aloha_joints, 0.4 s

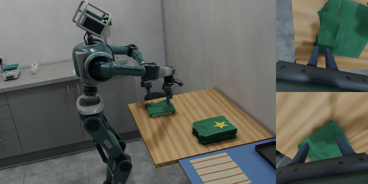R joints 86 33 -107 90 -89 70 86, 475 -144 78, -5 5 -100, -49 -87 -2, 78. L joints 75 19 -98 106 71 -74 84, 367 -14 73, 3 -14 -99, -10 -99 14, 20. Torso joints 453. Base. Camera -45 -1960 970, 16 91 -39, 97 -22 -11
[1.309, 0.332, -1.712, 1.849, 1.240, -1.286, 1.468, 0.18, 1.509, 0.583, -1.875, 1.578, -1.556, 1.219, 1.500, 0.71, 0.453, 0.000, 0.000, 0.000]

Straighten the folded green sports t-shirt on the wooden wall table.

[1.312, 0.341, -1.703, 1.799, 1.267, -1.264, 1.350, 0.13, 1.515, 0.615, -1.883, 1.620, -1.564, 1.210, 1.744, 0.74, 0.453, 0.000, 0.000, 0.000]
